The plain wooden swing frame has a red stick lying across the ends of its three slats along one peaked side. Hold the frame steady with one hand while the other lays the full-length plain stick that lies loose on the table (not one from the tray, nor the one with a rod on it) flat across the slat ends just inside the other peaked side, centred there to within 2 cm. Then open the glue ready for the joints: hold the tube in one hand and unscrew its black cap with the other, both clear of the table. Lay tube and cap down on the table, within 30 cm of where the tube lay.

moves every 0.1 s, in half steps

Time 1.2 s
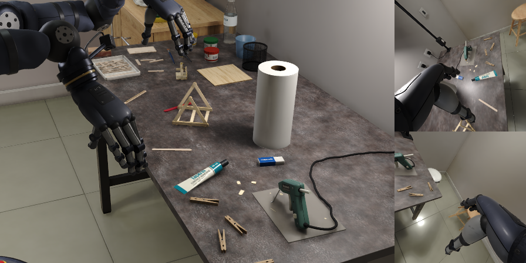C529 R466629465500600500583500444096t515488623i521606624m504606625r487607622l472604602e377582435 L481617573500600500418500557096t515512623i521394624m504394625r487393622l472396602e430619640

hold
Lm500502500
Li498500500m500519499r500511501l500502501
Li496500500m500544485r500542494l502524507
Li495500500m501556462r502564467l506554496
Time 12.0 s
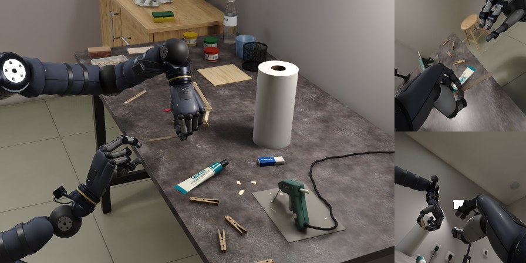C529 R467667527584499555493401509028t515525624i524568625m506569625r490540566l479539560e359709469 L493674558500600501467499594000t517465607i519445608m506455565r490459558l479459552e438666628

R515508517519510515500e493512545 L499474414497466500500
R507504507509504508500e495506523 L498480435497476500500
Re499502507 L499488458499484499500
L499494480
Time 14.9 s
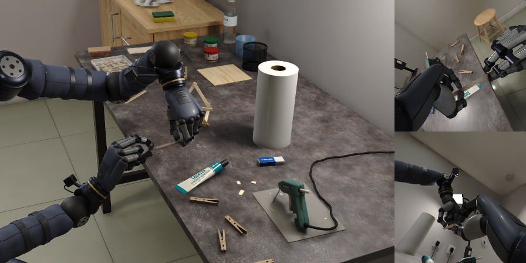C529 R473668534586500551500400500012t515532624i524560625m506559625r490540566l479539560e376688453 L493670543501600499449501586000t517465607i519445608m506455564r490458558l479459552e445667618

R503500503t500504500i500495500m500495500e503500506
Rt500504500i500495500m500495500e500500503
Rt499504500i500495500m500495500
Rt499504500i500495500m500496500
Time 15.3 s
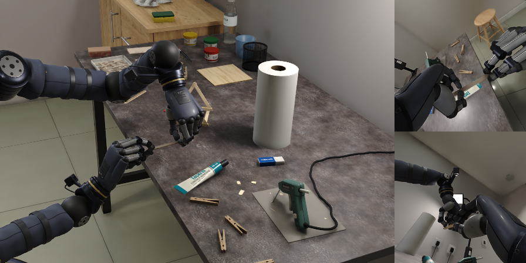C529 R473668534586500551500400500001t515537624i524553626m506553626r490540566l479539560e376688454 L493669543501600499449501586000t517465606i519445608m506455564r490458558l479459552e445667618

Rt500504500
Rt500503499i499499499m500499499
Rt501506498i499498499m500497498r500500498l500500498
Rt501509496i499497498m500495496r500500497l501500497
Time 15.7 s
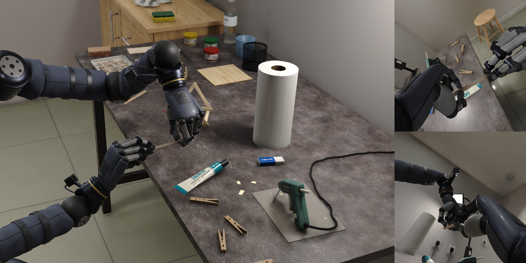C529 R473668534586501551500400500000t515539624i523551625m506553626r490540565l478539559e376688454 L493670543501600499449501586000t517465606i519445608m506455564r490458558l479459552e445667618

Rt501508497m500494497
Rt500508497i499497499m500493497r500500497l501501497
Rt499503499i499499500m500496499r500500497 Lt500497499r500499499
Rt499500500i500500501m500498499l500500498 Lt500502502i499494502m500501506r500501504l501501504
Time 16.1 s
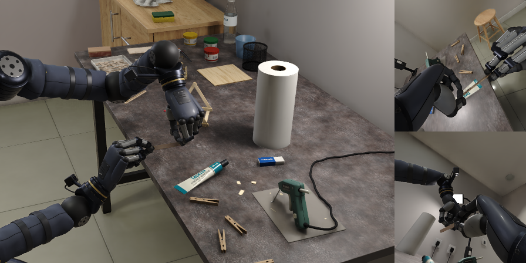C529 R473668534586500551500400500000t516541623i523550625m507551625r490540561l479540555e376688454 L493669543501600499449501586000t518462605i519448606m506455565r490458558l479459552e445667618

Rr500501497l500500498 Lt500510502i498487502r500501505l500501504
Rr500501498l500501498
Rm499499500l500501499 Li499492500m500500502
Lm500500502r500500502l500500502
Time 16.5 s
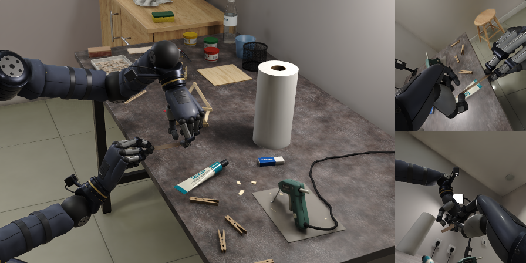C529 R473668534586500551500400500000t516540624i524550625m506551625r490541559l478541554e376688454 L493669543501600499449501586011t518471607i517435608m506456571r490459563l478460556e445667618

Lm500500504
Rt500503499r500500501l500500501 Lr500500502
L500496500r500500502l500500501
L500492500
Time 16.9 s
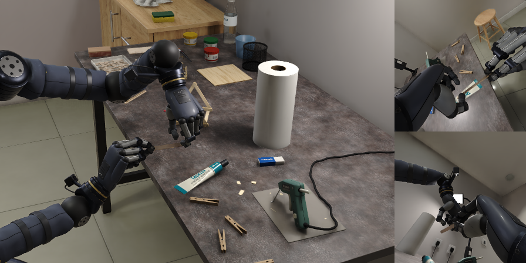C529 R473668534586501551500400500000t516540624i524550625m506551625r490541560l478541554e376688454 L493669543501600499449501586011t518472607i517434608m507456574r490459565l478460558e445666618

Rm500498499 L501480501
L504468501l500501501
L510456504
L516448509
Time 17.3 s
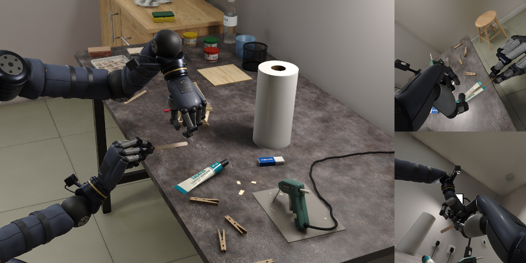C529 R473668534586500551500400500000t516540624i524550625m506551625r490541560l478541555e376688454 L494661544500600499449501586012t518472607i517434608m507456574r490459566l478461559e447664616

L517452511l501500501
L513464509
L509478505
hold
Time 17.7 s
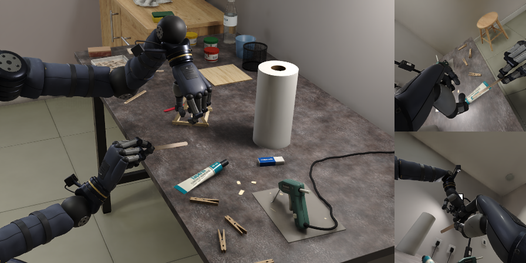C529 R473668534586500551500400500000t516540624i524550625m506551625r490541560l478541555e376688454 L497654546501600499449501586012t518472607i517434608m507456574r490459566l479461560e450660613

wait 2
Lt500501502i500498504m500500502
Lt500509511i499488513m499498516
Lt502521517i502473517m498486536
Lt501534515i503466512m499455547
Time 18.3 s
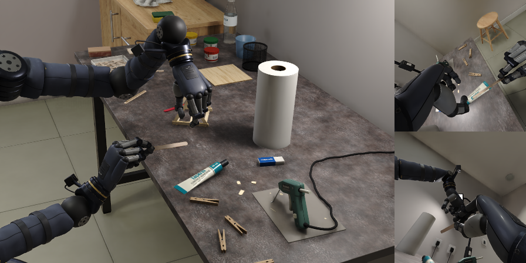C529 R473668534586500551500400500000t516540624i524550625m506551625r490541560l478541555e376688454 L497655546501600499449501586027t518480617i517421621m506455591r490459566l479461560e450660613

Lt498530507i505474504m501442535
Lt497519500i505487499m502458516
Lt497509498i504496499m501474501
hold
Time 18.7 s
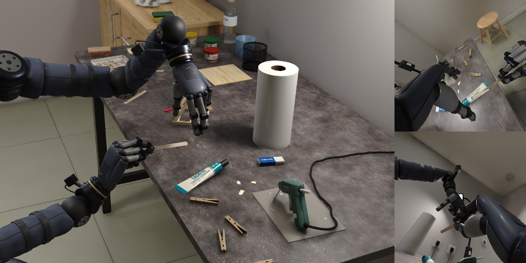C529 R473668534586500551500400500000t516540624i524550625m506551625r490541560l478541555e376688454 L497655546501600499449501586096t516510624i523395625m506400626r490459566l479461560e450660613

hold
R494500495494500495500 L499500507t499498501i500502501m500501500
R486502489487500488500 L499500518500504500500t499489501i500510501m500511500
R475504482477498481500t499502500 L500498530500510500500i500511501m500512500
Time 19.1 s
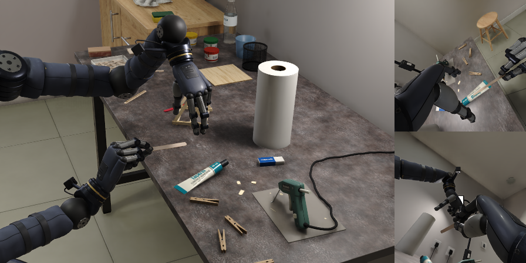C529 R472668533586500551498400503000t516540624i524550625m506551625r490541560l478541555e376687452 L497655547501600499449501586096t515511623i524396625m506395625r490459566l479461560e450660614

R468504476468498473500 L500498541501512501500t500487501i500512500m500512500
R461506469461498466500t499503499e495454441 L500500550500514500500i500510500m500512500
R457506467456496465500t499504499i499499499m500498499r500501499 L500500552500514500500i500511500m500512500
R458504469458496466500t499505499i499498499m500497499l501500499 L500498552500514500500i500511500m500512500
